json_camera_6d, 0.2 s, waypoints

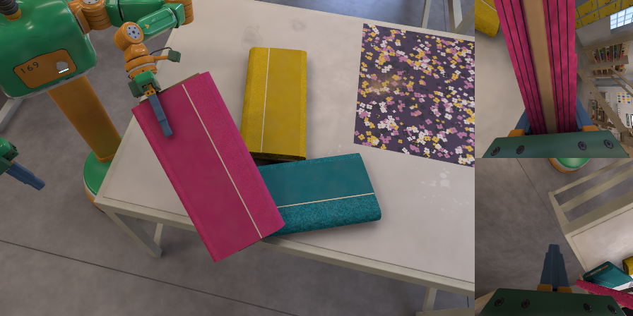R -497 65 828, 36 56 75, 71 -69 17, 0. L -162 -64 784, 37 92 14, 10 11 -99, 43. Camera 1672, 1 -46 -89
{"right": {"position": [-0.497, 0.065, 0.828], "rotation": [-0.609, -0.467, 0.642, 0.707, -0.686, 0.171], "gripper": 0.000}, "left": {"position": [-0.162, -0.064, 0.784], "rotation": [0.924, -0.378, 0.048, 0.096, 0.110, -0.989], "gripper": 0.043}}

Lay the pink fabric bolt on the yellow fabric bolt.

{"right": {"position": [-0.497, 0.065, 0.828], "rotation": [-0.608, -0.466, 0.643, 0.707, -0.686, 0.172], "gripper": 0.000}, "left": {"position": [-0.169, -0.083, 0.791], "rotation": [0.939, -0.343, 0.008, 0.070, 0.170, -0.983], "gripper": 0.033}}
